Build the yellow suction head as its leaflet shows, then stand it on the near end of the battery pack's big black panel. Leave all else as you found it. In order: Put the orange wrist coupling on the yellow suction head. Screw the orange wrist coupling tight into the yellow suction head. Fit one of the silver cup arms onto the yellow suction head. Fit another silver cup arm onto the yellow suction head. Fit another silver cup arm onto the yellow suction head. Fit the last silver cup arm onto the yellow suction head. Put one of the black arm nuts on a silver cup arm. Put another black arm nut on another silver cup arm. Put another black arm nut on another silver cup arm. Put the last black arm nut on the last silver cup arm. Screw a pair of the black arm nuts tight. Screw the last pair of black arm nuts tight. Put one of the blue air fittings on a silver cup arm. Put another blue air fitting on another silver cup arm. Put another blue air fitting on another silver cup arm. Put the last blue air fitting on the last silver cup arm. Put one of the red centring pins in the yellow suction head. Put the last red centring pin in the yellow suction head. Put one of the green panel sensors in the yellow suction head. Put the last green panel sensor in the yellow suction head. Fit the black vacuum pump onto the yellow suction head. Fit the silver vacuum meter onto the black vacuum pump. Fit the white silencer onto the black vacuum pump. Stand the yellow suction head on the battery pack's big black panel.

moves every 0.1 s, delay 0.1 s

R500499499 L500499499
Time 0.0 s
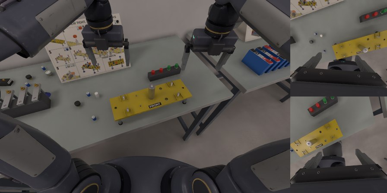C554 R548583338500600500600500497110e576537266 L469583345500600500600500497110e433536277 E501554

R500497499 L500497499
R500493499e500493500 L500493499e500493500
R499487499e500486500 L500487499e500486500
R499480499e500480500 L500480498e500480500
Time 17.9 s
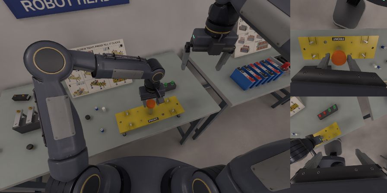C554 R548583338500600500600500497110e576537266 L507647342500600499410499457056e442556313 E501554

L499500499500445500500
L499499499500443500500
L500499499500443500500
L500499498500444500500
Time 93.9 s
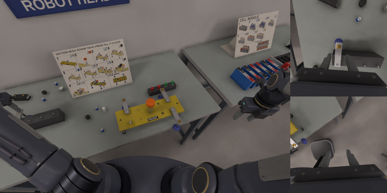C554 R607637316500600500599500487050e581537255 L325658338500600500595500532046e387576295 E501554

L501514499
L500524498500499500500
L500526498
L500520499
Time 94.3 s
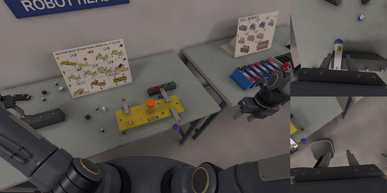C554 R607637316500600500599500487050e581537255 L325667338500600500594500533046e385580296 E501554

L501510499
hold
hold
L500498499500500501460
L500499499500500500460
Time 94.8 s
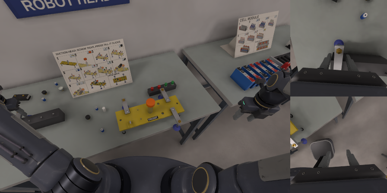C554 R607637316500600500599500487050e581537255 L325670338500600500594500533046e385581296 E501554

L501499499500500500460
L501499499500500500460
L501498500500500500470
hold
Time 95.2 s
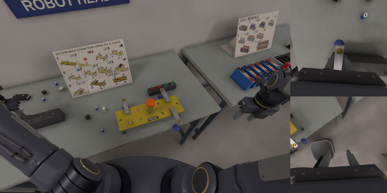C554 R607637316500600500599500487050e581537255 L325670338500600500594500533025e385581296 E501554

hold
hold
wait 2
L501486499
L501472499500501500500
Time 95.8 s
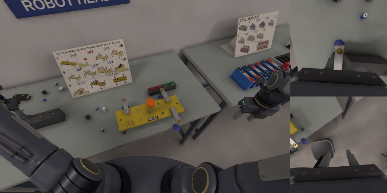C554 R607637316500600500599500487050e581537255 L325668338500600500594500533025e385581296 E501554

L506457498500507501500
L514449497500514500500
L528449495500519500500
L541457493500522500500
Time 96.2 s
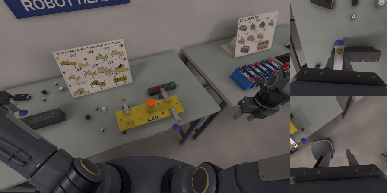C554 R607637316500600500599500487050e581537255 L331649337499600500599501516025e391567291 E501554

L552469492500526500500
L558479490500529499500
L562488490500531499500
L563494490500532500500
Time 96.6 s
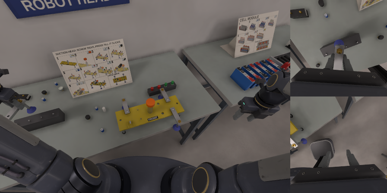C554 R607637316500600500599500487050e581537255 L354639333500600501597501475025e403550280 E501554

L564498490500534500500
L563499490499536499500
L562500490499536499500
L562501490500537499500
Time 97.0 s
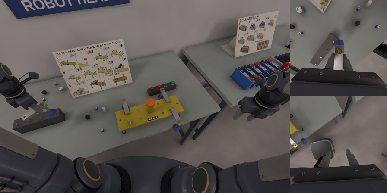C554 R607637316500600500599500487050e580537255 L377639330500600500576500435025e411543271 E501554

L563501490500538500500
L562500489500539500500
L561500490500538499500
L562500490500538499500
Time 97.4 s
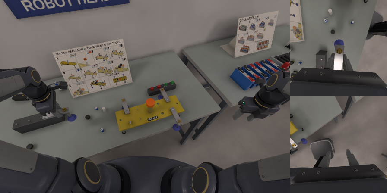C554 R607637316500600500599500487050e580537255 L407640325500600500523500403025e418538261 E501554

L562500490500538499500
L561501490500537499500
L562501490500537500500
L562501490500536500500
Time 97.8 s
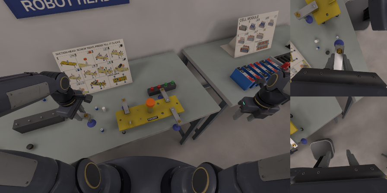C554 R607637316500600500599500487050e580537255 L433641321500600500468500405025e420537258 E501554

L563501491500534499500
L561502491500532499500
L561505491499530499500
L561509491499529499500e501507544
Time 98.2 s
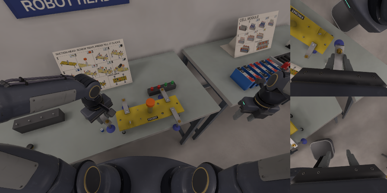C554 R607637316500600500599500487050e580537255 L459642317499600500427500432025e420538267 E501554

L558516491500526499500
L553523492500523499500
L541531494500519499500
L527536496500514499500
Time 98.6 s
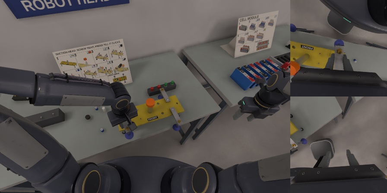C554 R607637316500600500599500487050e580537255 L481652314499600500408499461025e425543290 E501554

L513532497500508499500
L503522498500503499500
L499511499
L499503499500500500500
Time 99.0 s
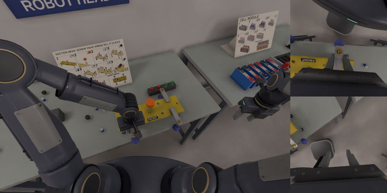C554 R607637316500600500599500487050e580537255 L484662313500600500405500469025e431548301 E501554

hold
hold
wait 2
L498500500
hold
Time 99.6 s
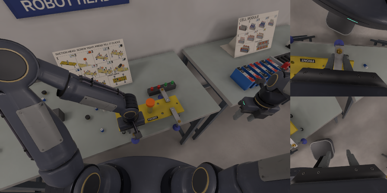C554 R607637316500600500599500487050e580537255 L485662313500600500405500469025e431548301 E501554

L498500499
hold
hold
hold
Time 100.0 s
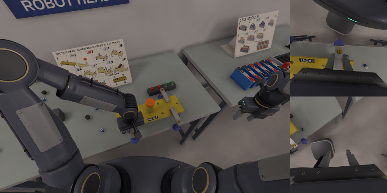C554 R607637316500600500599500487050e580537255 L484662313500600500405500469025e431548301 E501554

L499500500
L499501500
L499503500
L499504500
L499505499
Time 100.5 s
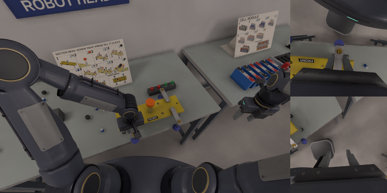C554 R607637316500600500599500487050e580537255 L484664314500600500405500469025e431548302 E501554

L500505499
L500505499
L499505499
L499505499
